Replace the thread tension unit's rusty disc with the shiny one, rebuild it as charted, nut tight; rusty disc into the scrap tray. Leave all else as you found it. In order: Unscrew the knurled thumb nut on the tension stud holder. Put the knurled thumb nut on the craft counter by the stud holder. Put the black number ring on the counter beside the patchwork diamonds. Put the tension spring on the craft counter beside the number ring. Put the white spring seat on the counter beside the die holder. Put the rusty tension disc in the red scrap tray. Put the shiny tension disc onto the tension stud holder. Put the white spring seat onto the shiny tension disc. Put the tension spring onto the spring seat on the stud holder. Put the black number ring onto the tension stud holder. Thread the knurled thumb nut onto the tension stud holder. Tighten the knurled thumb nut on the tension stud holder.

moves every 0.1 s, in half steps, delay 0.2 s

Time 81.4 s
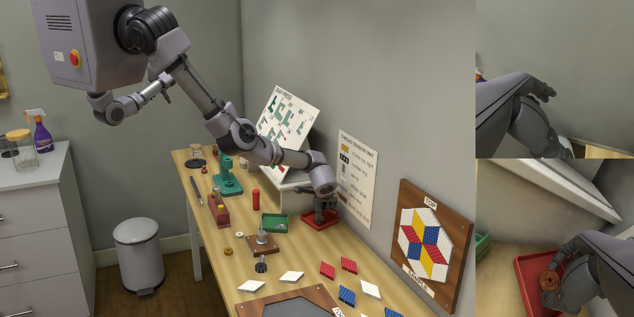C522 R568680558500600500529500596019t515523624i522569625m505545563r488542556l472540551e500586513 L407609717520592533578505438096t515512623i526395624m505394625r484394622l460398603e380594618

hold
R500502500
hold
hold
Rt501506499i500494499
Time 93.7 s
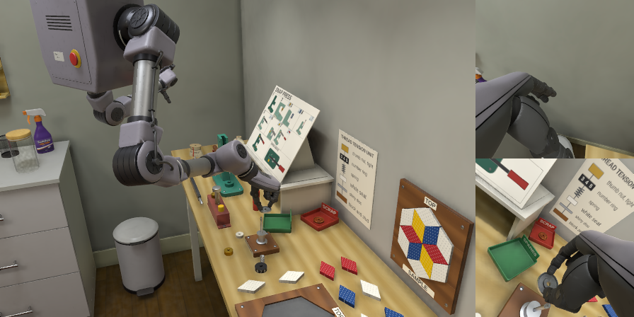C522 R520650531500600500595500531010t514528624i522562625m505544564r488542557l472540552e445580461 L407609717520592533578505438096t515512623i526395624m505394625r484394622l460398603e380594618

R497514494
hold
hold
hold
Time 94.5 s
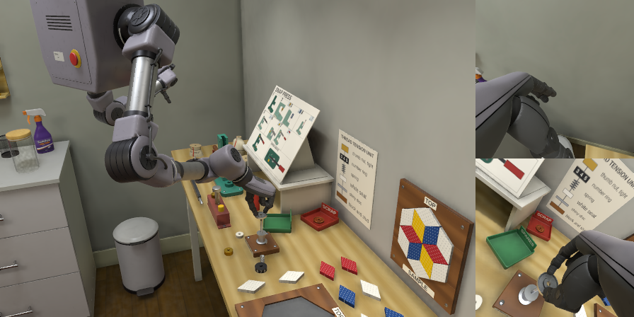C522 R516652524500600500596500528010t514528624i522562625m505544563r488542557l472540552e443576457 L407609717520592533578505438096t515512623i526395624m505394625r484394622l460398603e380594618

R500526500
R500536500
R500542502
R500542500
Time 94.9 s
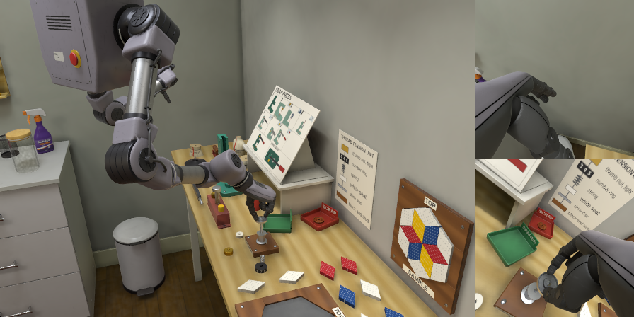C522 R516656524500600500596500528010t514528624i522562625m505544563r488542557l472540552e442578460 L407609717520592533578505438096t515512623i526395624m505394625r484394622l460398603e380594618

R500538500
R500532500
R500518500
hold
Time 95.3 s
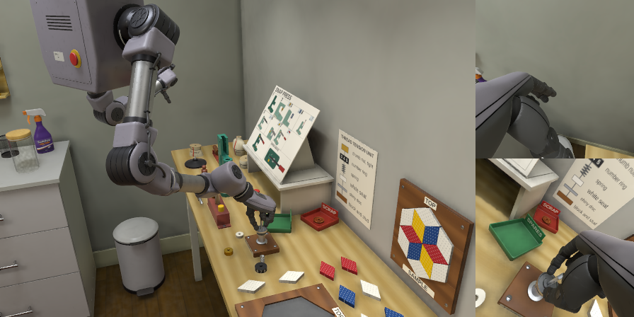C522 R516664525500600500596500528010t514528624i522562625m505544563r488542557l472540552e440582465 L407609717520592533578505438096t515512623i526395624m505394625r484394622l460398603e380594618

hold
Rt503519494i499482493m500501500r500501499l500501499
Rt502515496i499488496
Rt502498502i501508503m500500502r500500501
Rt501478503i503530503m500499503r500498504l500499502
Rt499463500i503534502m500499506r500497507l501497505
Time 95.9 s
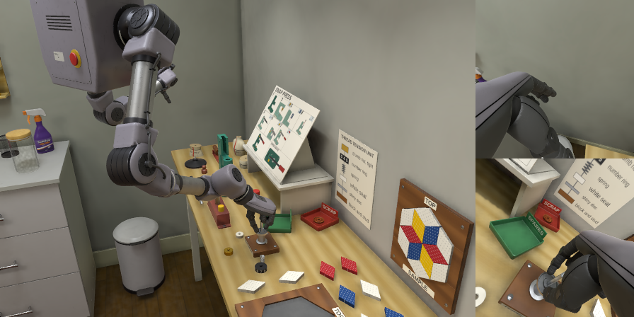C522 R516666525500600501596500528010t514528624i522562625m505545563r488543556l472541551e440583466 L407609717520592533578505438096t515512623i526395624m505394625r484394622l460398603e380594618

Rt500467498i503532497m500499509r500499505l500499506
Rt501480496i502517496m500498506r500499505l501498506
Rt501491498m500500505r500499504l500499504
Rt500495499
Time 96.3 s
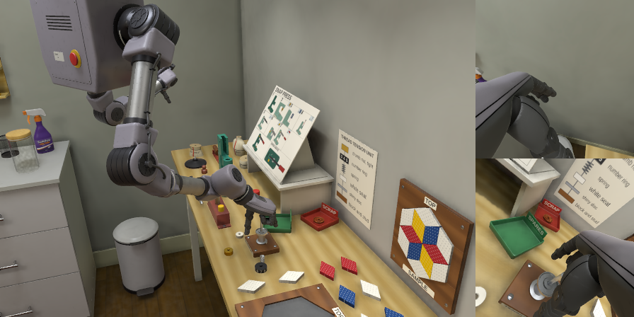C522 R516667525500600501596500528062t514494625i525599626m505543571r489541563l473539556e440583466 L407609717520592533578505438096t515512623i526395624m505394625r484394622l460398603e380594618

hold
hold
R500484500t500501500i500499500
R496466503t500505501i500496500
R489452508t500508501i499494500
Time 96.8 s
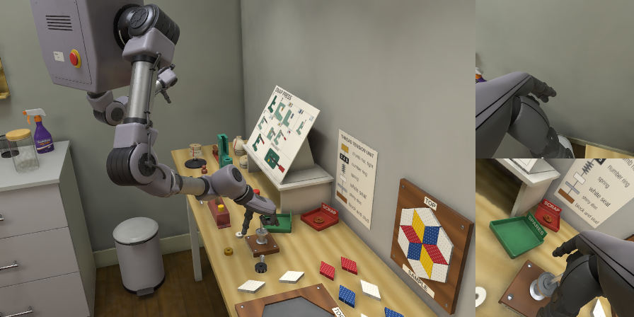C522 R516666525500600500596500528070t515488623i526602626m505544574r489540566l473537559e440583466 L407609717520592533578505438096t515512623i526395624m505394625r484394622l460398603e380594618

R479450518t500510501i499494499
R464476529t500510500
R452512539t500510496i500495497
R445548544t500511491i499493493
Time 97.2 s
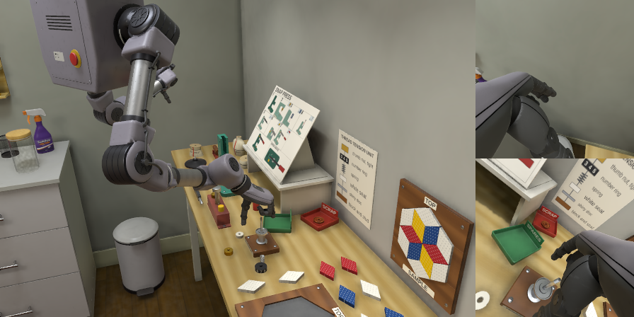C522 R514657526500600501596500528057t515496624i525593627m505544574r489540566l473537559e438580463 L407609717520592533578505438096t515512623i526395624m505394625r484394622l460398603e380594618

R447572544t500510487i499491489
R456584536t500510488i499491486
R468580526t500510493i499491491
R480564516t500504497
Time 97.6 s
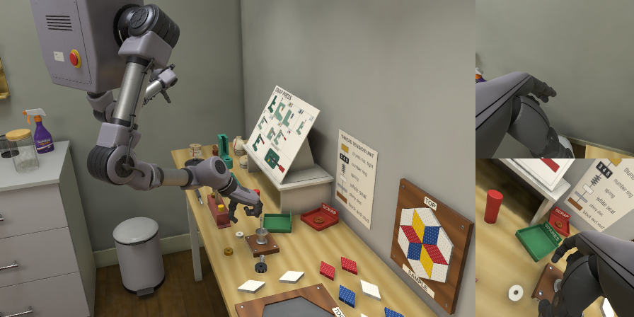C522 R503666535500600500596500528038t515511616i524583619m505544574r489540566l473537559e424586477 L407609717520592533578505438096t515512623i526395624m505394625r484394622l460398603e380594618

R491544508t500503499i500496499
R496522501t500503499i500496499
R500508500t501505499i500496499m500500499r500500499
Rt500501500i500499500m500499500r500501500
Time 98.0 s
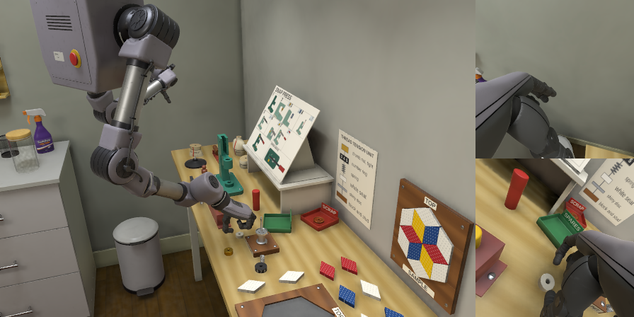C522 R498679539500600500596500528025t515519609i523575610m505544574r489540566l473537559e424590485 L407609717520592533578505438096t515512623i526395624m505394625r484394622l460398603e380594618

Rt500501500i500498500m500500499
Rt500499500i500500501m500500501
R502506498t500502499i500497499m500501500
R504514497t500499500i500501500r500499500
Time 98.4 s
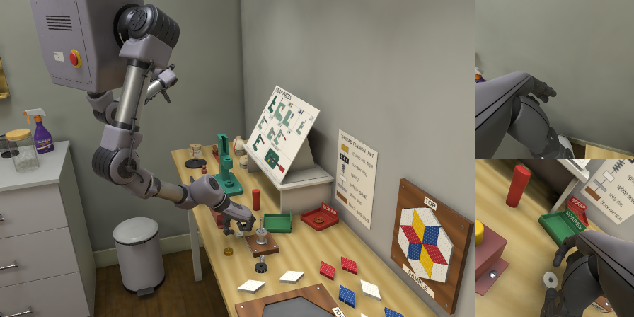C522 R498681539500600500596500528020t516522608i523571609m505543574r489540566l473537559e424590485 L407609717520592533578505438096t515512623i526395624m505394625r484394622l460398603e380594618

R504518497t500500501i500501500
R502518500t500499501
Rm500499500
hold
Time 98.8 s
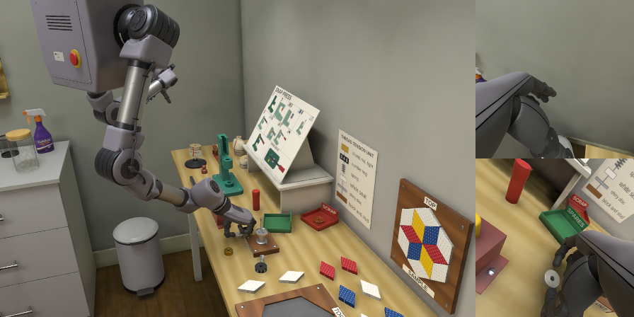C522 R498684539500600500596500528021t516522608i523571609m505544574r489540566l473537559e426591485 L407609717520592533578505438096t515512623i526395624m505394625r484394622l460398603e380594618

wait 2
Rt500504500i500497500
Rt500505500i500495500
hold
Ri500495500
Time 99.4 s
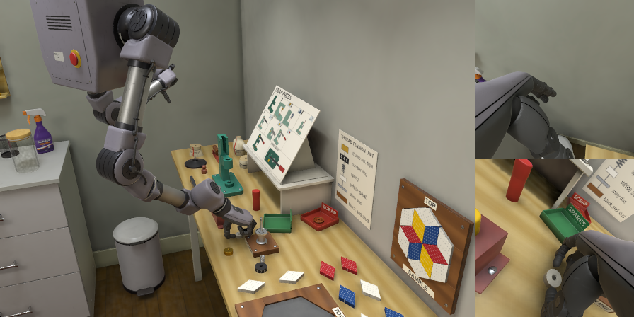C522 R498684539500600500596500528018t516523609i523569610m505543574r489540566l473537559e426591486 L407609717520592533578505438096t515512623i526395624m505394625r484394622l460398603e380594618

Ri500495500
Rt500501500i500495500
Rt500499499i500499499
Rt500502498i500498498m500500498r500501498l500500499
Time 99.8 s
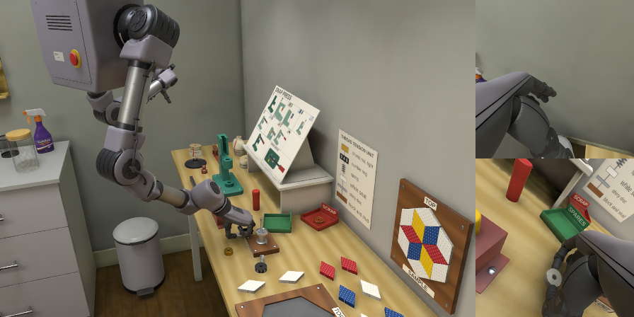C522 R498684539500600500596500528012t516526609i522564610m505543574r489540566l473537559e426591486 L407609717520592533578505438096t515512623i526395624m505394625r484394622l460398603e380594618

R500502500t501506497i500496497m500500497r500500497l500500497
Rm500500497r500500497
R500492500t501506499i500494498m500500497r500500497l500500497
R500478500m500500497r500500497l500500498
R502460498i499493498m500500497r500500497l500500498
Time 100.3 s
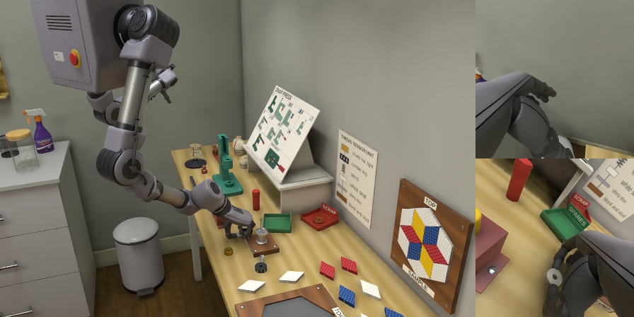C522 R498685539500600500596500528011t516527607i522563609m505543571r489540563l473537557e426591486 L407609717520592533578505438096t515512623i526395624m505394625r484394622l460398603e380594618

R505438495t500507499m500500497r500500497l500500498
R514420487t501507498m500500497r500501497l500501498
R524408477
R539412467m500500497r500501498l500501498
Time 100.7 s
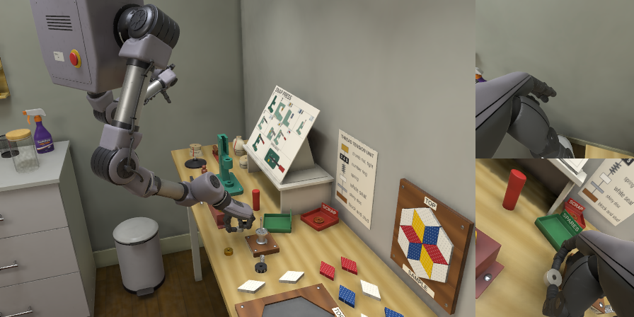C522 R499676538500600501596500528011t515527608i522562609m505543567r489540560l473537554e423589483 L407609717520592533578505438096t515512623i526395624m505394625r484394622l460398603e380594618

R551418456
R556438451
R554466452m500501499r500501499l500501499
R544492462
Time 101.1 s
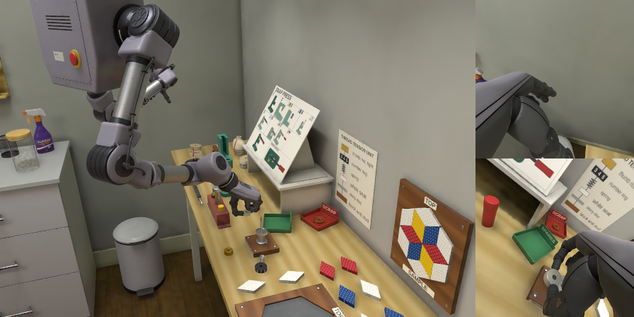C522 R505660533500600501596500528011t515527608i522563610m505543564r488541557l473539552e429583470 L407609717520592533578505438096t515512623i526395624m505394625r484394622l460398603e380594618

R527512479
R511518492
R502512498
hold
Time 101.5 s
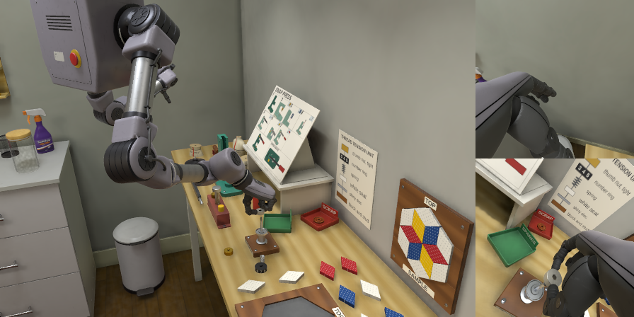C522 R516654524500600501596500528011t515527608i522563610m505544563r488542556l472540551e442577459 L408609717520592533578505438096t515512623i526395624m505394625r484394622l460398603e380594618

hold
hold
R500506500
R500510500
R500512500
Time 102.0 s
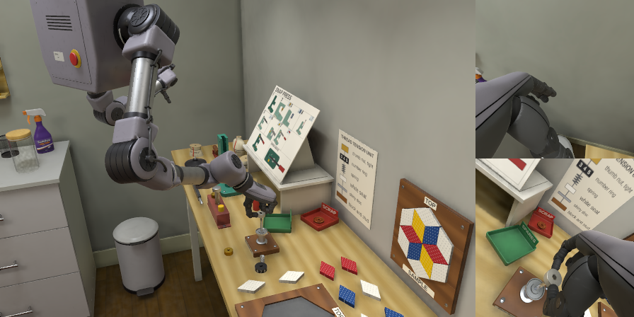C522 R516656524500600501596500528011t515527608i522563610m505544563r488542556l472540551e442578459 L407609717520592533578505438096t515512623i526395624m505394625r484394622l460398603e380594618

R500514502
R500522502
R500532500
R500538498
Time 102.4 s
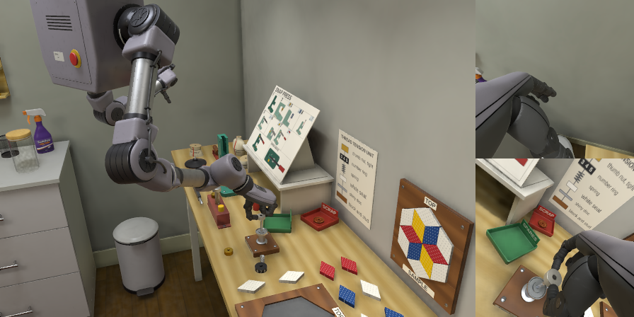C522 R516658524500600500596500528011t515527608i522563610m505544563r488542556l472540551e442579461 L407609717520592533578505438096t515512623i526395624m505394625r484394622l460398603e380594618

R500538500
R500534500
R500528500
R500516500
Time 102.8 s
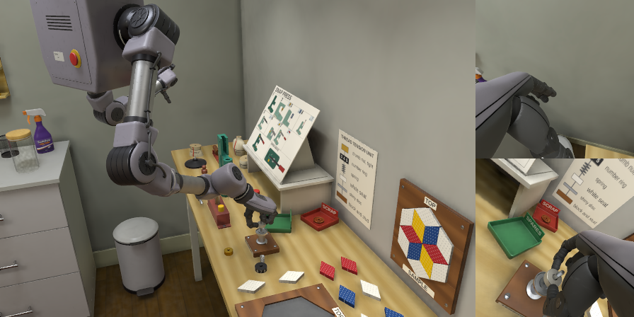C522 R516666524500600500596500528011t515527608i522563610m505544563r488542556l472540551e441582465 L407609717520592533578505438096t515512623i526395624m505394625r484394622l460398603e380594618

hold
R500502500
hold
hold
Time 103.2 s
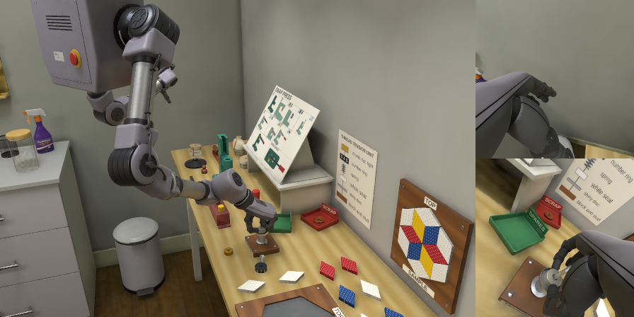C522 R516670524500600501596500528011t515527608i522563610m505544563r488542556l472540551e440584467 L407609717520592533578505438096t515512623i526395624m505394625r484394622l460398603e380594618

R500500500t501504499i500495498
R500498498t500501500i500499500
Rt500499500i500501500
R500496500
R500486500t500499500i500501500
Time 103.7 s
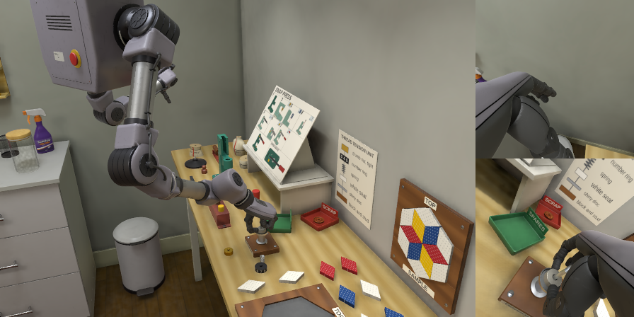C522 R516670524500600501596500528011t515527608i522563610m505544563r488542556l472540551e441583466 L407609717520592533578505438096t515512623i526395624m505394625r484394622l460398603e380594618

R499478496t500499500
R498480480500504500500t500496500i500504499
R497490462500510500500t501495499i501507499m500499504r500499504l500499503
R496508444500522500500t501497500i501507499m500499507r500498506l500498505
